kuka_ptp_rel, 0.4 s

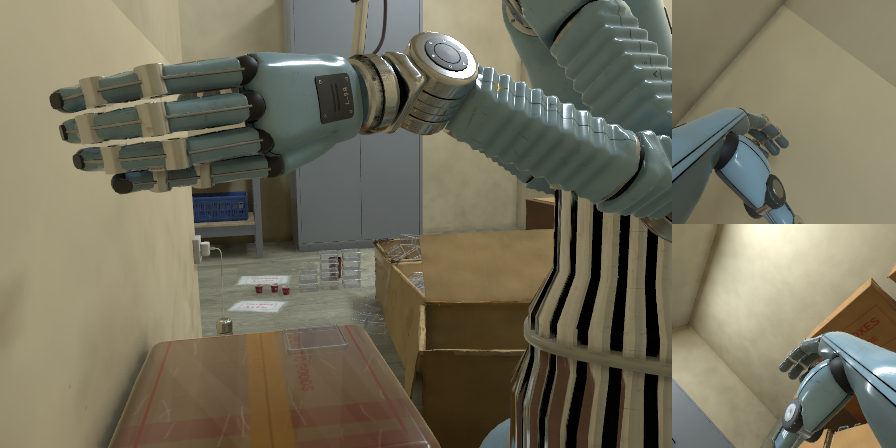R joints 15 19 -8 134 95 100 -48, 431 -411 867, 83 -55 -3, -54 -82 20, 108, tips 16 23 126, 25 155 127, 7 155 127, -11 156 122, -28 156 103. L joints -20 13 59 130 -2 -45 132, 257 672 819, 94 32 -10, 33 -94 11, 108, tips 16 -23 126, 25 -155 127, 7 -155 127, -11 -156 122, -28 -156 103. Torso joints 181. Camera -71 910 795, 56 -81 -17, -82 -57 -3

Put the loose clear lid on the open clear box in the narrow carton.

R: PTP_REL {A1 -0.03, A2 -0.01, A3 -0.02, A4 -0.08, A5 0.00, A6 -0.01, A7 0.08}
L: PTP_REL {A1 -2.55, A2 -0.56, A3 6.45, A4 -2.00, A5 -0.06, A6 -2.21, A7 2.80}
